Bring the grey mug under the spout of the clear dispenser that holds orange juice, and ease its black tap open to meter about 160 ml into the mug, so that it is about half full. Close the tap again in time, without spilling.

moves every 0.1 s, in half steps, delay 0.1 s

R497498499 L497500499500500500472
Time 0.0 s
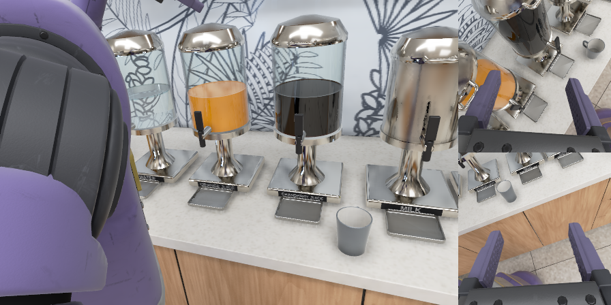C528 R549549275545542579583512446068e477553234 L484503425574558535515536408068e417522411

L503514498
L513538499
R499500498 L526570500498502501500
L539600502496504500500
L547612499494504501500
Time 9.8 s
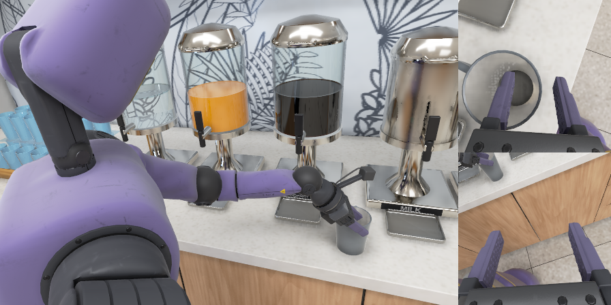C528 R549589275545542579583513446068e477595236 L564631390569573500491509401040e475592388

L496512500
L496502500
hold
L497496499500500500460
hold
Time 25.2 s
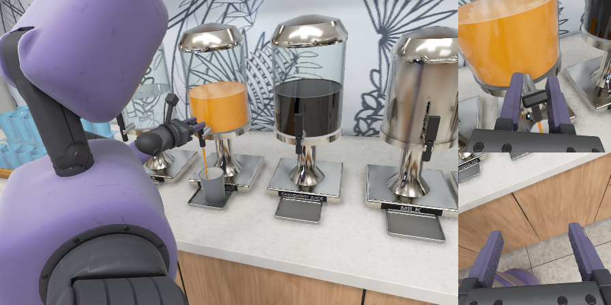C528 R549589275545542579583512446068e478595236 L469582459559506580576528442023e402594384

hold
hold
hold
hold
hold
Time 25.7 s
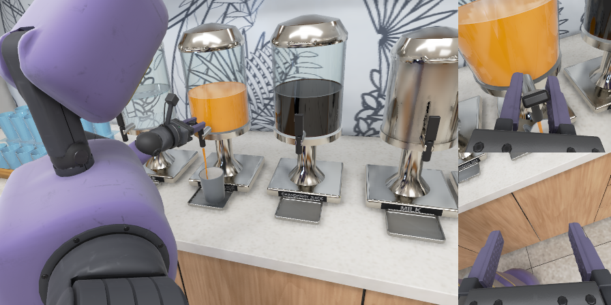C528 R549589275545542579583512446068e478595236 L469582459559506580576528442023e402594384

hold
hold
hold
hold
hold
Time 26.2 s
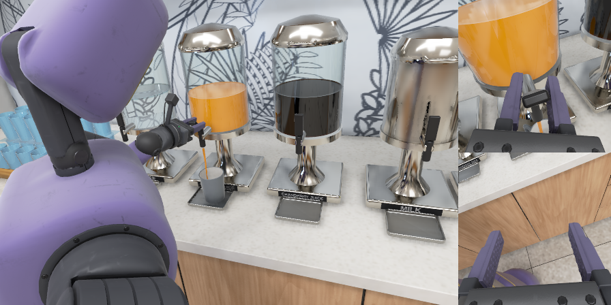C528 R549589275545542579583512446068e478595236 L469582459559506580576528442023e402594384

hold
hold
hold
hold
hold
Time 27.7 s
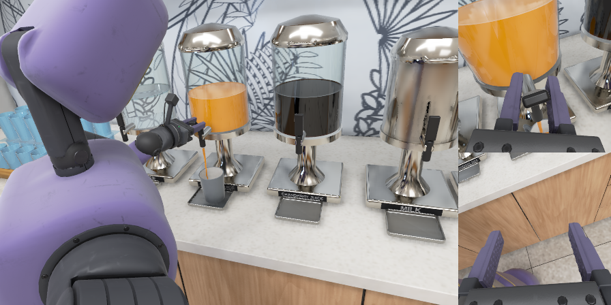C528 R549589275545542579583512446068e478595236 L469582459559506580576528442023e402594384

hold
hold
hold
hold
hold
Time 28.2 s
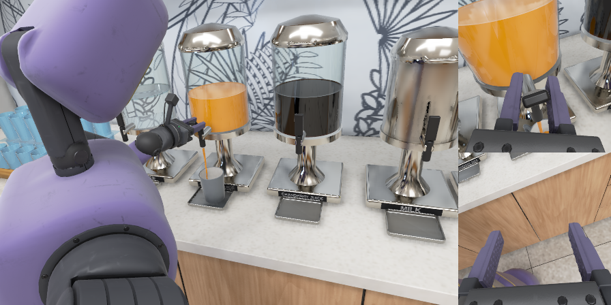C528 R549589275545542579583512446068e478595236 L469582459559506580576528442023e402594384

hold
hold
hold
hold
hold
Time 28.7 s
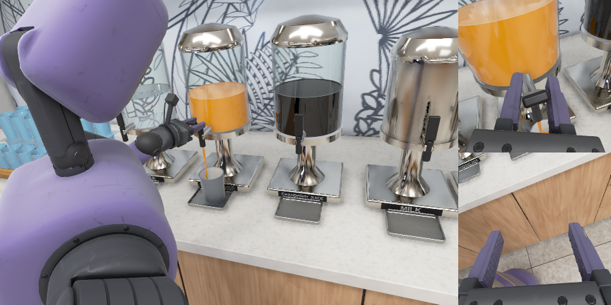C528 R549589275545542579583512446068e478595236 L469582459559506580576528442023e402594384

hold
hold
hold
hold
hold
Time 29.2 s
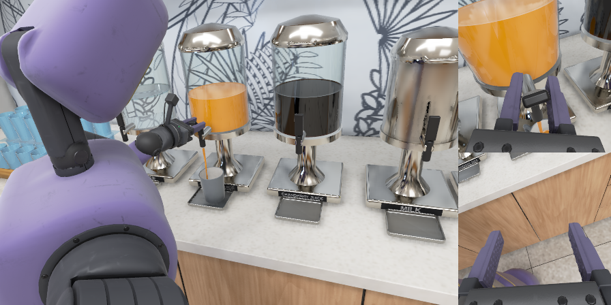C528 R549589275545542579583512446068e478595236 L469582459559506580576528442023e402594384

hold
hold
hold
hold
hold
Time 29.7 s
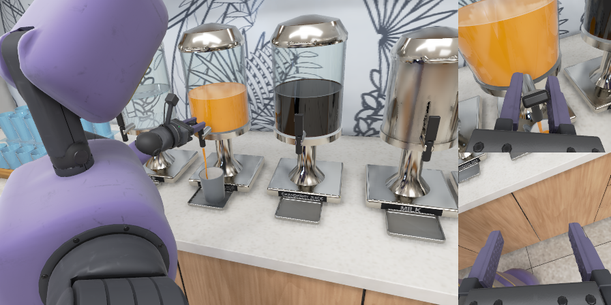C528 R549589275545542579583512446068e478595236 L469582459559506580576528442023e402594384

hold
hold
hold
L498500501485498507500e501488516
L499500506472498512500e500474531
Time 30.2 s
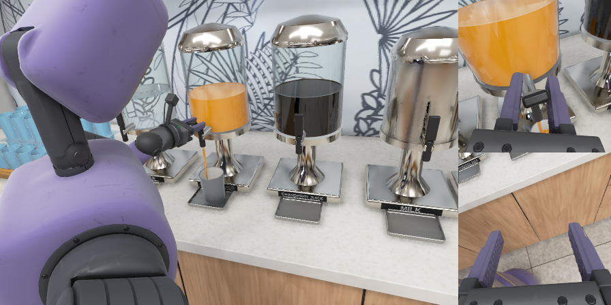C528 R549589275545542579583512446068e478595236 L469582459559508581576527442023e402594384

L500500507468500513500
L500498507468500513500
L501498509468500513500
L501498509469500510500
L501500509470500509500
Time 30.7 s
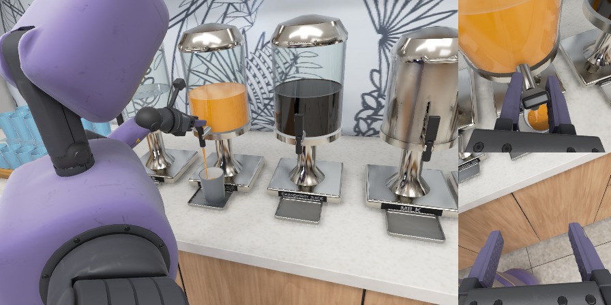C528 R549589275545542579583513446068e478595236 L470582461556540573573518434023e401584393

L501500509469500510500
L502500511469498510500
L502502511469498510500
L502502511469500510500
L501502509470500509500
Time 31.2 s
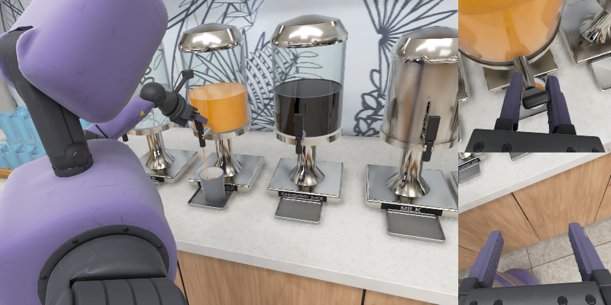C528 R549589275545542579583513446068e478595236 L471583463550566557572505431023e406573403

L500502507478498507500
L500502504486498504500
hold
L499500503497500499500
hold
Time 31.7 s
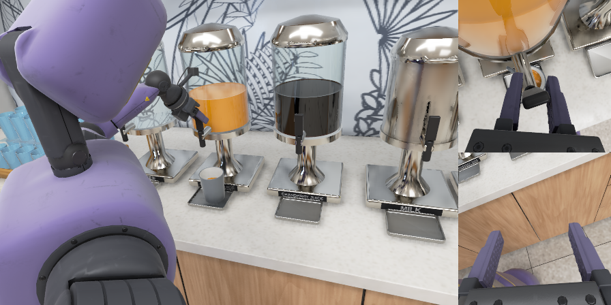C528 R549589275545542579583513446068e478595236 L471583464546576546572499431023e410567407

hold
L498500501500500500500
hold
hold
hold
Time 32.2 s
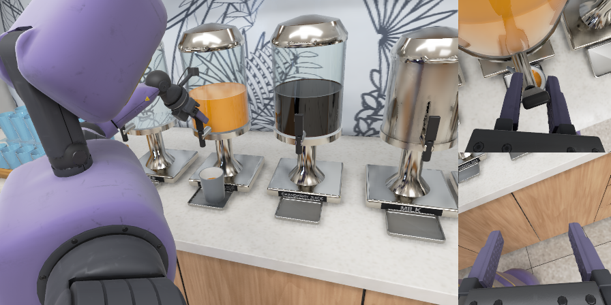C528 R549589275545542579583513446068e478595236 L471583464545576546572499431023e411567408

L497498499
hold
hold
hold
L497498499500500500516
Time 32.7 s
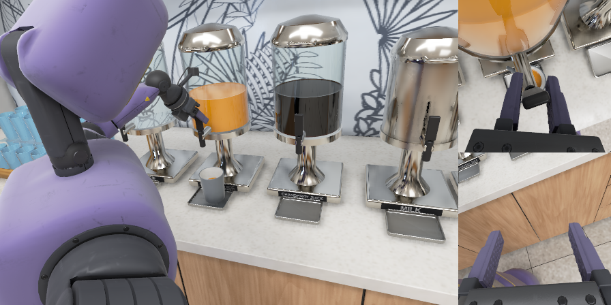C528 R549589275545542579583513446068e478595236 L471583464545576546572499431023e410567407

hold
hold
L499500498
L498500497500500500528
L490490487501500494500
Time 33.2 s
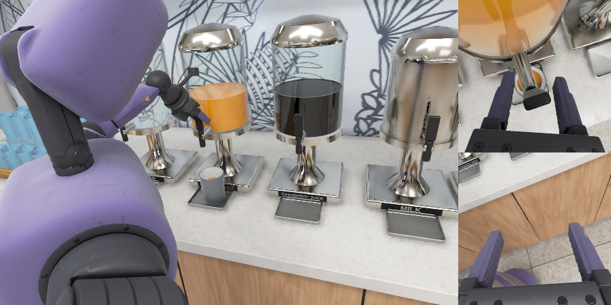C528 R549589275545542579583512446068e478595236 L471583465545576546572499431046e410567407

L474478474508498490500
L458468458517498485500
L445458442522500482500
L446458444520500483500
L458468455516500488500
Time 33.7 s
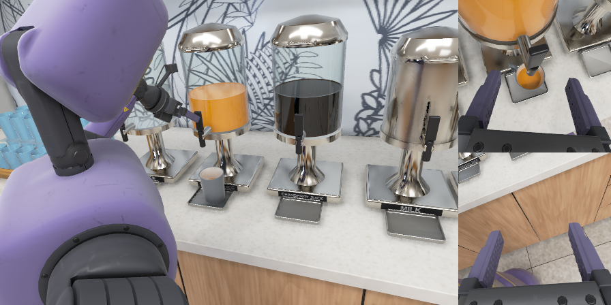C528 R549589275545542579583512446068e478595236 L461575454554563556573499431067e404578399

L477482474510500494500
L491492489
hold
hold
hold
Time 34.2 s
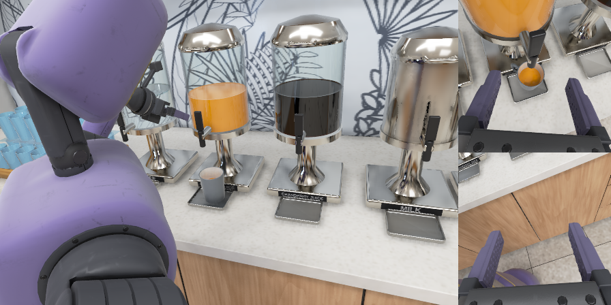C528 R549589275545542579583513446068e478595236 L457572450556558560573500431067e401583394

hold
hold
hold
hold
hold
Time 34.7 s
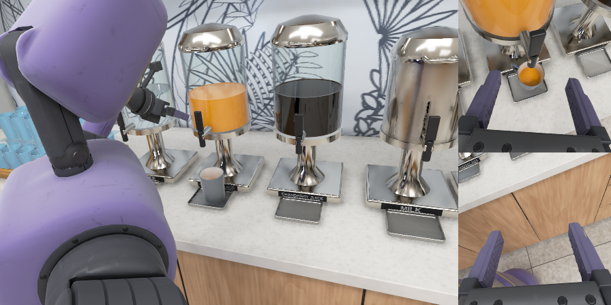C528 R549589275545542579583513446068e478595236 L457572450556558560573500431067e401583394

hold
hold
hold
hold
hold
